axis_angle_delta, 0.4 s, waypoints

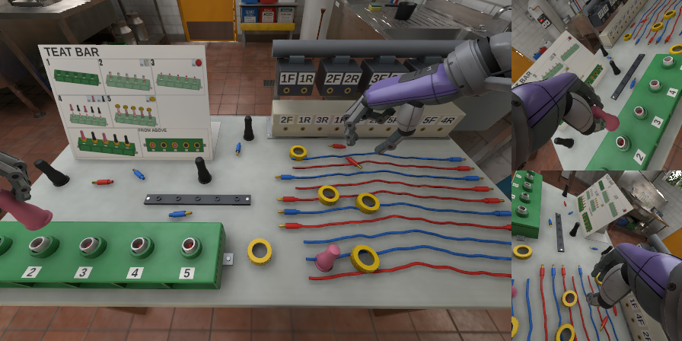R 451 -201 1003, 0 0 -100, 59 80 0, 32, tips 15 24 124, 24 71 125, 7 71 125, -10 40 66. L 335 366 996, 0 -1 -100, -87 49 -1, 18, tips 15 -30 124, 24 -63 125, 6 -63 125, -10 -40 64. Base. Head 0 50. Camera 181 0 1245, 64 0 -77, 0 -100 0

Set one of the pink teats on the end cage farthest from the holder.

right position: 0.0 0.0 0.0; rotation: -0.98 -0.19 -0.03 0.1; gripper: 3.2; thumb: 0.0 0.0 0.0; middle: 0.0 0.1 0.0; ring: 0.0 0.0 0.0
left position: -1.9 9.5 0.6; rotation: 0.03 0.05 1.00 11.3; gripper: 1.5; thumb: 0.0 -0.2 0.0; index: 0.0 0.1 0.0; middle: 0.0 0.0 0.0; ring: 0.0 0.0 0.0
